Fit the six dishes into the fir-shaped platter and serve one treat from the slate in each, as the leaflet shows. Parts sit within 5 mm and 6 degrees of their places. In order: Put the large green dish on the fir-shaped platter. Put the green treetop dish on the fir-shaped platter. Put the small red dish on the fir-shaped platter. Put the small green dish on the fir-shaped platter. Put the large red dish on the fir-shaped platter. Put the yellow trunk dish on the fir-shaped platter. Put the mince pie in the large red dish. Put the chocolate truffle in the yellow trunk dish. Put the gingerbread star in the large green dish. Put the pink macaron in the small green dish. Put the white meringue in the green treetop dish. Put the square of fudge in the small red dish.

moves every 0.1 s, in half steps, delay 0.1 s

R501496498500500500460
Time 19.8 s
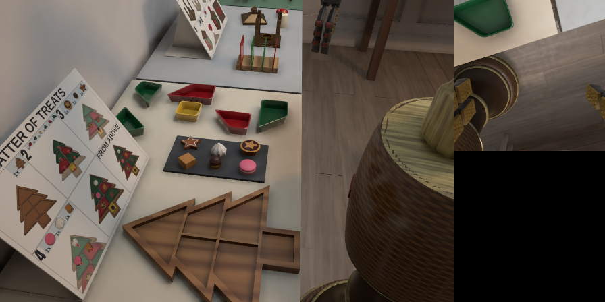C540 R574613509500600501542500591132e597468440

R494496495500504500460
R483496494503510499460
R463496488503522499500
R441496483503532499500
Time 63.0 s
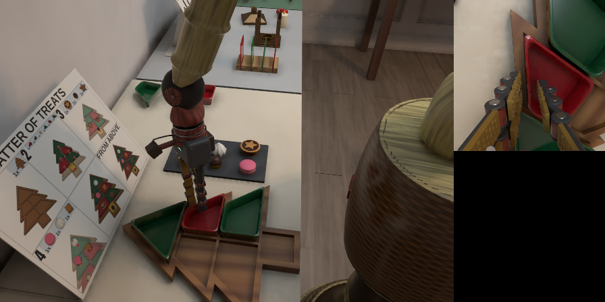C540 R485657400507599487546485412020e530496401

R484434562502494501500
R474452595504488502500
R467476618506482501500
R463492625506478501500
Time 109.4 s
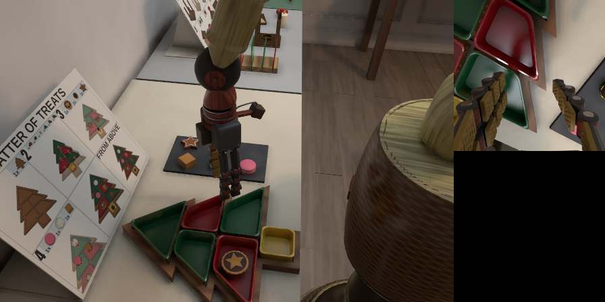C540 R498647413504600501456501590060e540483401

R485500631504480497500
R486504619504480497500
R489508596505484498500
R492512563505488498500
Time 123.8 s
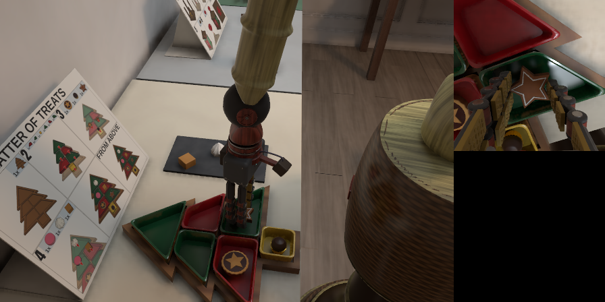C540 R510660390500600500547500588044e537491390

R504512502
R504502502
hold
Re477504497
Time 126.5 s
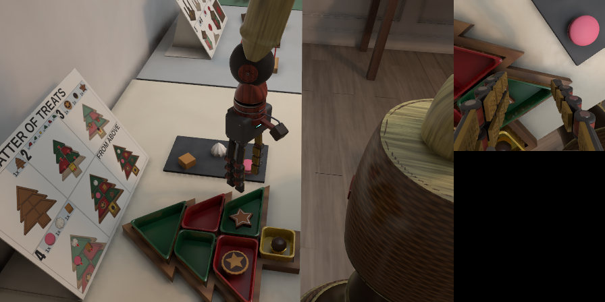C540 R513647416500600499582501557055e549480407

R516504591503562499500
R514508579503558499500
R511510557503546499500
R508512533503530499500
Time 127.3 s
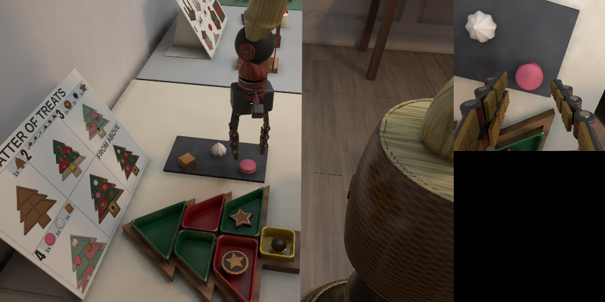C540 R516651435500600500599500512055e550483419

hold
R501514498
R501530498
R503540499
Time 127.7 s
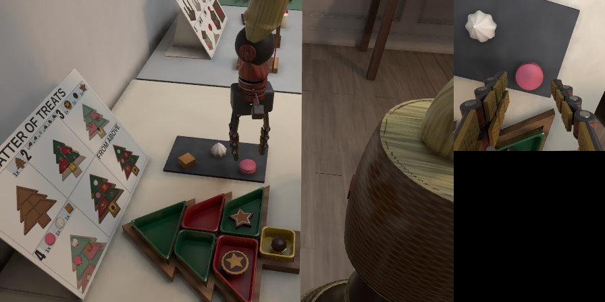C540 R516653435500600500599500512055e547486420

R500538500
R503530499
R503518499
R502506501
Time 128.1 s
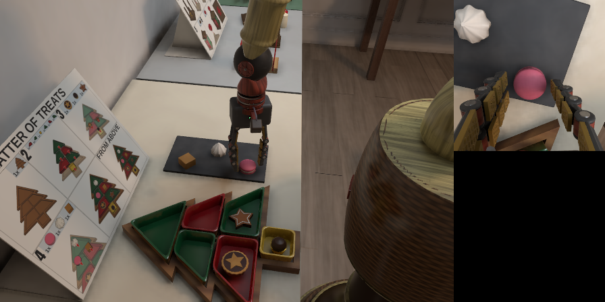C540 R516661435500600500599500512055e543492422

hold
hold
R502496501500500500486
hold
hold
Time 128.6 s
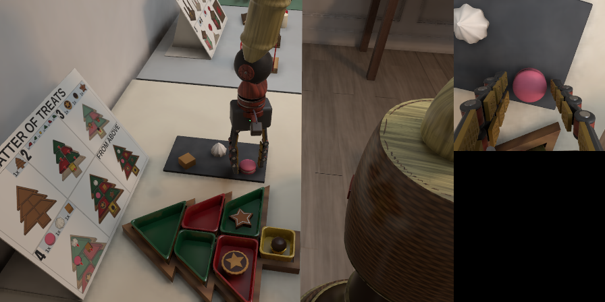C540 R516661435500600500599500512055e543492422

hold
hold
hold
R502496501
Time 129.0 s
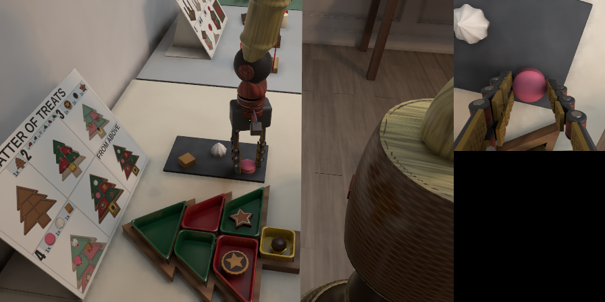C540 R516661435500600500599500512043e543492422

R502482501
R501464498500502500500
R492440480500506500500
R482430455500512500500
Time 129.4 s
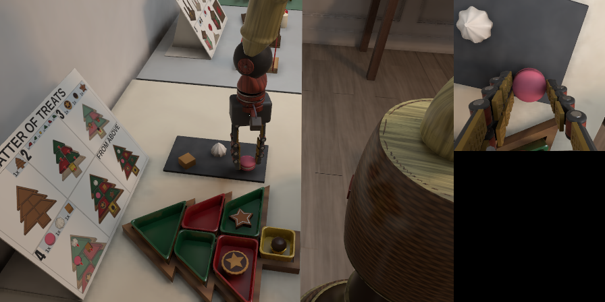C540 R515655433500600500599500510043e547487419

R465444424500528500500
R452470397501544498500
R445488384501558498500
R446496382500564500500
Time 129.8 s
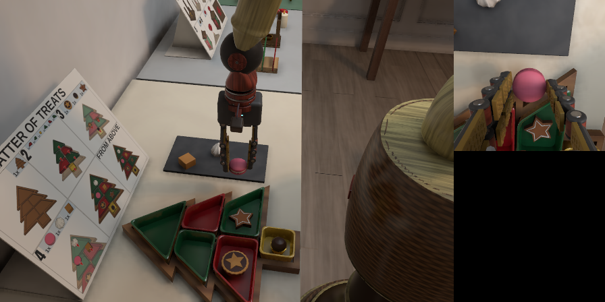C540 R504647410501600502597500474043e546482403

R446498385499566502500
R446498385497568501500
R445498384496568503500
R446502385498566504500
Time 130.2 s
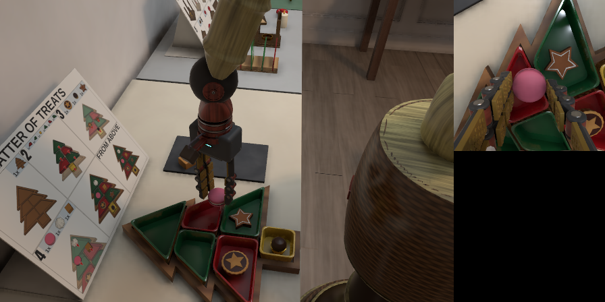C540 R492647385500600501572501431043e541484387

R453510395499564502500
R461518413497560501500
R475522444497546501500
R489520472497530501500
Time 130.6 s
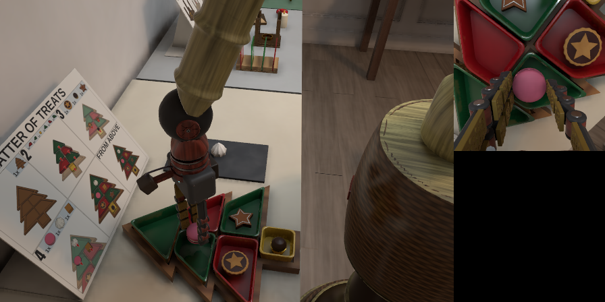C540 R484651369501600501543501410043e535490376

R498510490499514502500
R501502498499504502500
hold
hold
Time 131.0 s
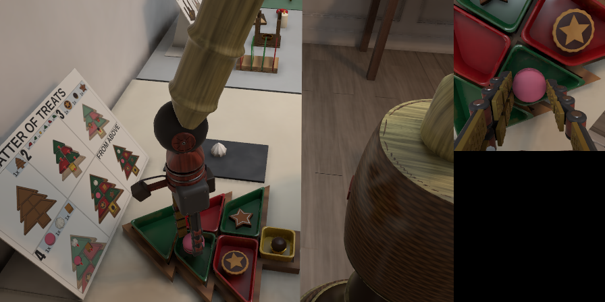C540 R484652368500600501538500407043e534491375

R501504498
R502510496
R502518496
R503524499
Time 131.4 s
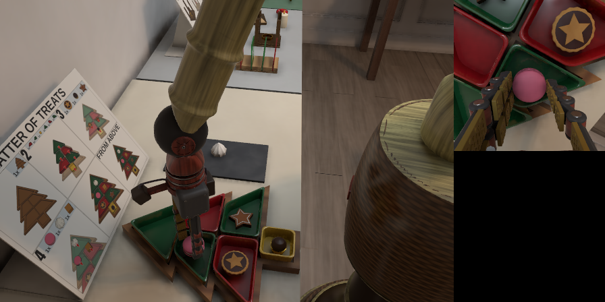C540 R484655367500600500538500407043e533493375

R504524500
R504520502
R502510501
R500506500
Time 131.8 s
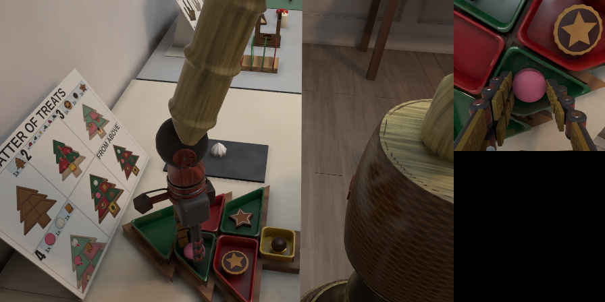C540 R484660367501600501538500407043e530497374

R500502500
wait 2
R500500500
R498498499
R494498499
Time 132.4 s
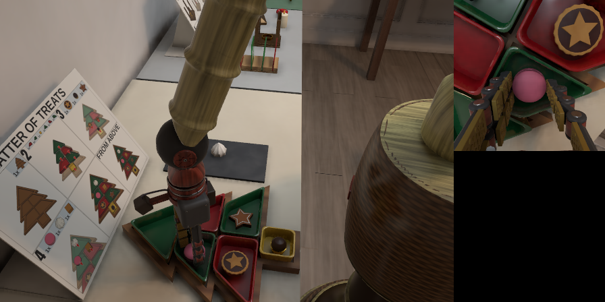C540 R484660367501600501537500407043e530497374

R492498498
R490500497
R490502497
hold
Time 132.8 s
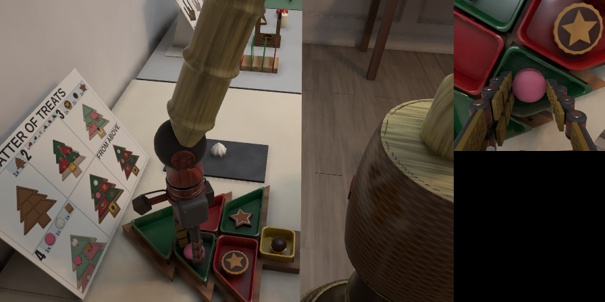C540 R484660367501600501537500407043e530498374

hold
R497500501
R502500501
hold
R502500501
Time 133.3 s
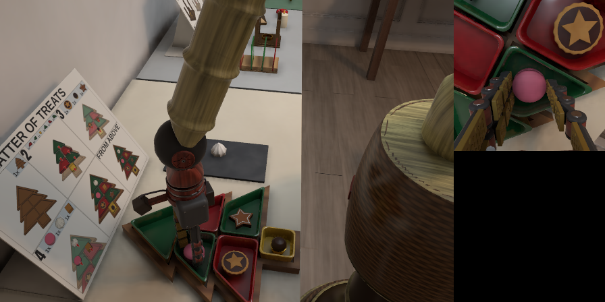C540 R484660367501600501537500407043e530497374

hold
hold
R504500502499498502504
R506498501
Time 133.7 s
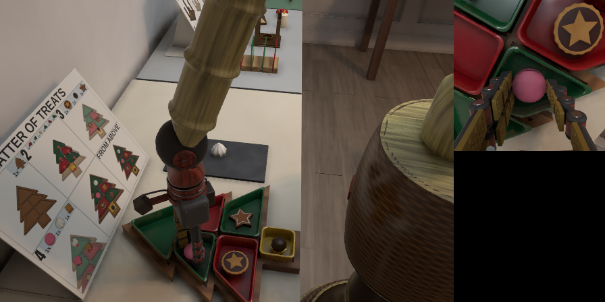C540 R484660367500600501538501407043e530497374

hold
R504498502500500500500
hold
hold
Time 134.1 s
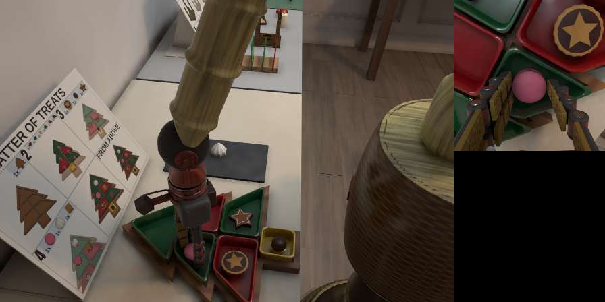C540 R484660367500600501538500407047e530497374

hold
R502494501
R502482501
R504466506500498500500
R506448528500492500500
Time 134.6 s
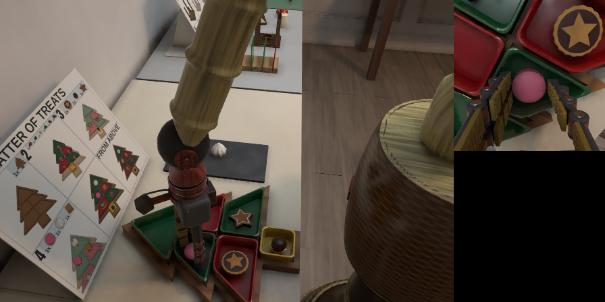C540 R484658367500600501538500407047e532495375

R513440558500482500500
R517452590500466500500
R520474611500452500500
R520490620500442500500
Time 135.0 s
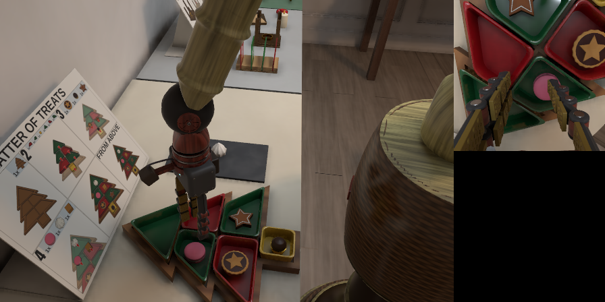C540 R487648382500600500555501416047e538487386

R519496622500438500500
R520498620500436500500
R521498621500436500500
R521498621503436499500
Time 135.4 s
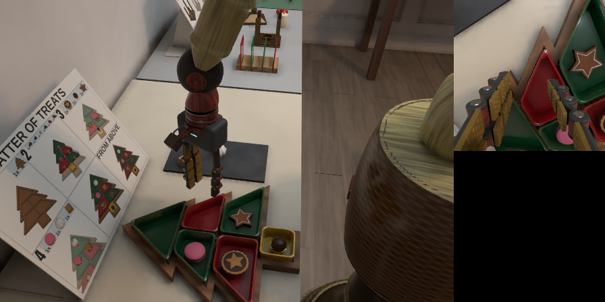C540 R490648408499600499586500450047e540486402

R521498621503438499500
R519498622502438501500
R519500622500436500500
R519506608500438500500
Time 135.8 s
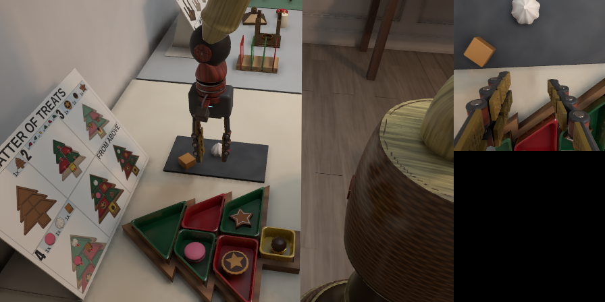C540 R494648435499600499600501495047e543488418

R516510591502444501500
R511512562503456499500
R507512535503472499500
R503508513502488501500
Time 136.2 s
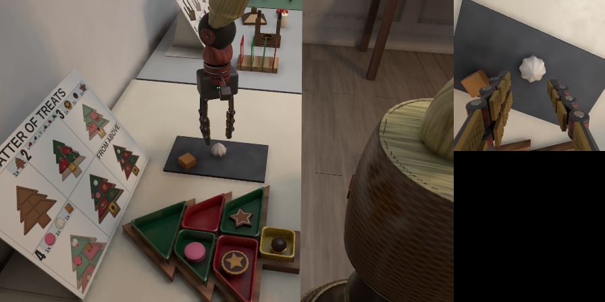C540 R497650452500600499595501532047e544491427

R501502503502496501500
hold
hold
hold
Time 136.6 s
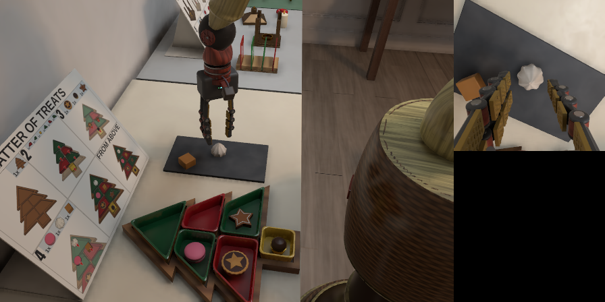C540 R497651453499600500594501535047e544492427

hold
R503500499500500500506
R504504497
R503506499
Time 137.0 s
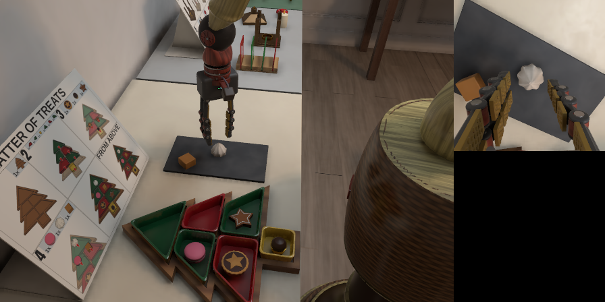C540 R497652452500600499594501535047e544492427

R501506498500502500500
R501506498
R503506499
R504514502502500501500
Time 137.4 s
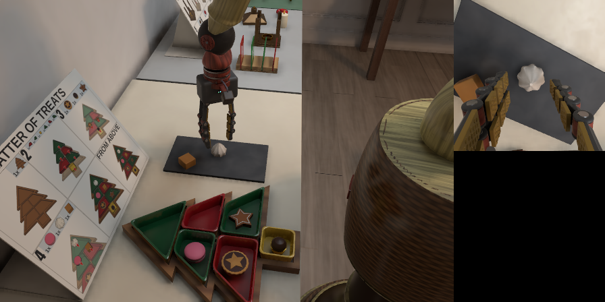C540 R496654452500600500594500534053e542494427

R502524501
R503532499
R502534501500500500500
R502526501
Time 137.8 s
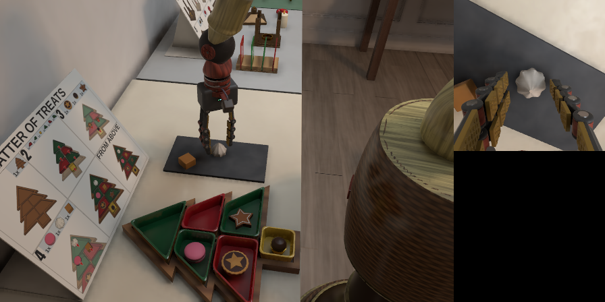C540 R496661453500600500594500534053e539499429

R503514499
R503502499
hold
R503498499
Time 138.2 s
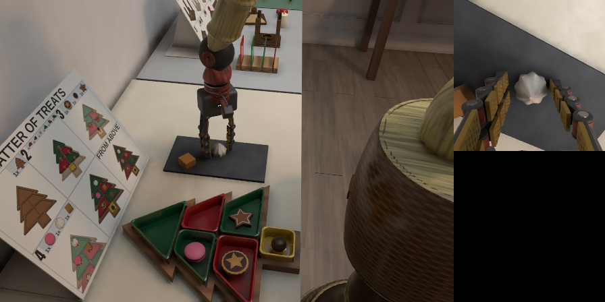C540 R497663452500600500594500534053e538500429

hold
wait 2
R502496501500500500483
hold
hold
